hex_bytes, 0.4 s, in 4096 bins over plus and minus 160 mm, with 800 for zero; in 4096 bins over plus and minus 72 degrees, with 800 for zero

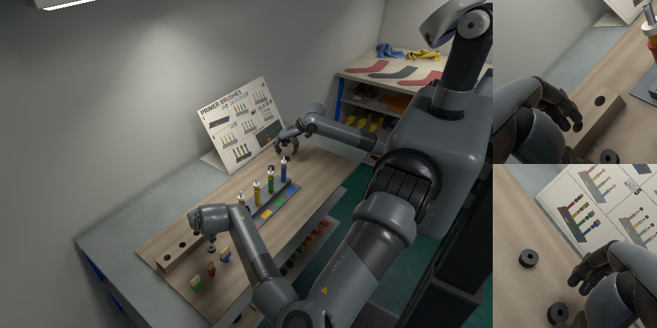R 128 817 1091, 0 100 1, -93 0 36, 46, tips 17 16 123, 26 78 125, 6 78 125, -13 40 67. L -166 770 628, -3 100 7, 52 7 -85, 46, tips 17 -15 124, 26 -78 125, 6 -78 125, -13 -40 67. Camera 875, -4 63 78, 100 6 0

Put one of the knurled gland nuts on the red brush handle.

80080080080080080084F8008008008008008008008008008008008007F68028407EE8078BE840800800800800800800800800800800800800
